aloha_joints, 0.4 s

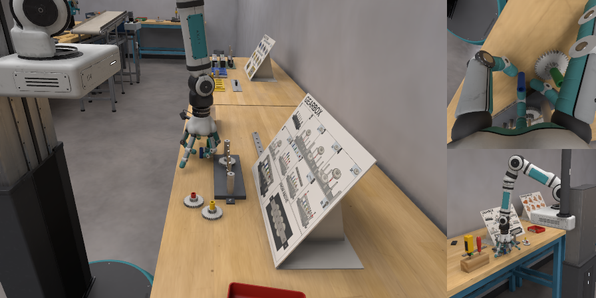R joints -25 52 119 -1 9 36, 425 167 872, 0 -1 -100, 98 -18 0, 32, tips 0 -24 132, 112 -36 130, 14 19 132, -14 19 133, -110 -36 132. Torso joints 866. Base. Camera 481 -791 1372, 2 90 -44, 100 -1 3
[-0.428, 0.912, 2.083, -0.016, 0.151, 0.622, 0.20, 0.000, -0.024, 0.132, 0.112, -0.036, 0.130, 0.014, 0.019, 0.132, -0.014, 0.019, 0.133, -0.110, -0.036, 0.132, 0.866, 0.000, 0.000, 0.000]

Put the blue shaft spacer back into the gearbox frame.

[-0.428, 0.911, 2.083, -0.015, 0.151, 0.621, 0.13, 0.000, -0.019, 0.132, 0.112, -0.036, 0.130, 0.010, 0.014, 0.132, -0.010, 0.014, 0.133, -0.113, -0.037, 0.128, 0.866, 0.000, 0.000, 0.000]
